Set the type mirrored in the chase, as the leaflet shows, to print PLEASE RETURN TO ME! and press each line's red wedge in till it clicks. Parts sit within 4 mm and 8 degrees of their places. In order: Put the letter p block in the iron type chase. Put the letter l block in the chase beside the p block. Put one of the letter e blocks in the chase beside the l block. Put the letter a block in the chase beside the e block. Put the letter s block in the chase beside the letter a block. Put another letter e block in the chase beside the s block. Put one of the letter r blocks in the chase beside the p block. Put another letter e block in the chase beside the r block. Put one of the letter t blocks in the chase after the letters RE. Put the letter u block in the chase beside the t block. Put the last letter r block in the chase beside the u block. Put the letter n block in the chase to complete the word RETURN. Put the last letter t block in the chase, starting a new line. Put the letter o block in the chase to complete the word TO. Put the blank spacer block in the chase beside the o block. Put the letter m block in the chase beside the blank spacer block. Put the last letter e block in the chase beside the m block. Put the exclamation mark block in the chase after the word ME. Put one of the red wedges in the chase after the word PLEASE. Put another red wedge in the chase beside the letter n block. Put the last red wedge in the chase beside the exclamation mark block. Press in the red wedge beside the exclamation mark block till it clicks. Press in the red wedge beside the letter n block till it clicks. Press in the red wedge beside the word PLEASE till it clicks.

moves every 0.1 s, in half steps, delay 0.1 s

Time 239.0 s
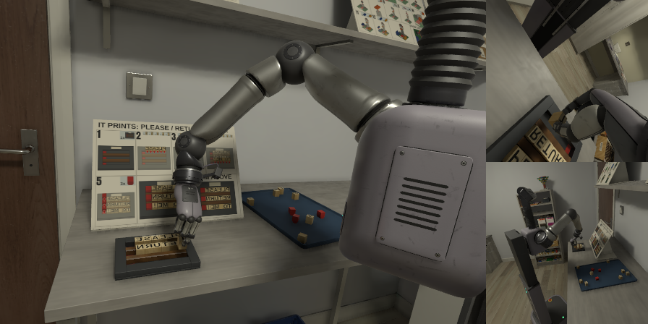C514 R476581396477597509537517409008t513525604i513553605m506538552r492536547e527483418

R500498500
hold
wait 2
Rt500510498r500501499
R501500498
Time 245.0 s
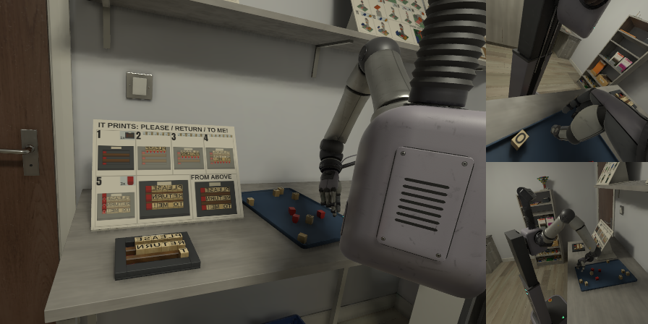C514 R580576447526594480442499419016t512519605i513560605m505537562r492534555e580475436

R532506522
R511502508501504498500
R502500501
hold
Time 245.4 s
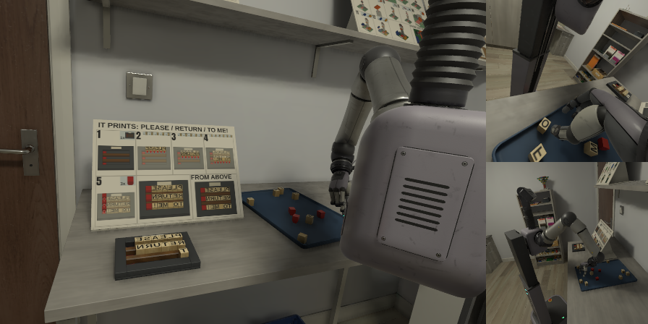C514 R584577450527594479438500422016t512519605i513560605m505537562r492534555e582477437

R500498500
hold
hold
hold
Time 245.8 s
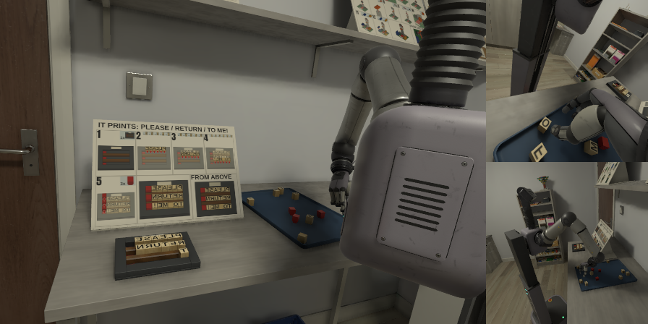C514 R584577450527594479438500422016t512519605i513560605m505537562r492534555e582477437

R506518494t500499500i500501500
R512538491
R516552488
R515550490
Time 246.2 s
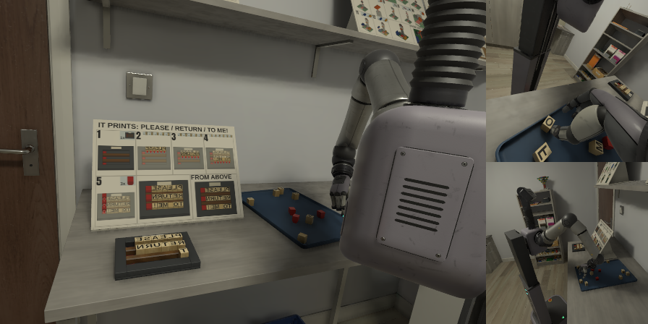C514 R586582449527594478438500422017t512519605i513560605m505537562r492534555e583480439

R510538490
R507526490
R504516493
hold
